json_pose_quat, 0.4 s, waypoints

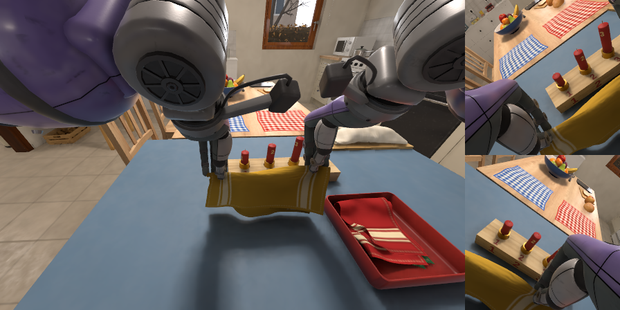R 472 -169 146, -6 0 -100, 100 -2 -6, 0, tips 13 39 125, 18 51 126, 4 51 126, -13 47 122. L 468 8 134, -6 0 -100, -100 2 6, 0, tips 17 -44 122, 22 -57 125, 4 -55 124, -13 -52 122. Base. Camera 235 -4 336, 82 -4 -57, -5 -100 0
{"right": {"position": [0.472, -0.169, 0.146], "rotation": [0.020, -0.715, -0.698, 0.024], "gripper": 0.000, "thumb": [0.013, 0.039, 0.125], "index": [0.018, 0.051, 0.126], "middle": [0.004, 0.051, 0.126], "ring": [-0.013, 0.047, 0.122]}, "left": {"position": [0.468, 0.008, 0.134], "rotation": [0.024, 0.701, -0.713, -0.020], "gripper": 0.000, "thumb": [0.017, -0.044, 0.122], "index": [0.022, -0.057, 0.125], "middle": [0.004, -0.055, 0.124], "ring": [-0.013, -0.052, 0.122]}, "base": [0.000, 0.000, 0.000]}

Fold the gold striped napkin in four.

{"right": {"thumb": [0.017, 0.063, 0.115], "index": [0.020, 0.037, 0.119], "middle": [0.005, 0.044, 0.122], "ring": [-0.013, 0.048, 0.122]}, "left": {"position": [0.467, 0.008, 0.134], "thumb": [0.017, -0.053, 0.118], "index": [0.021, -0.048, 0.121], "middle": [0.004, -0.052, 0.123]}, "base": [-0.049, 0.003, 0.000]}
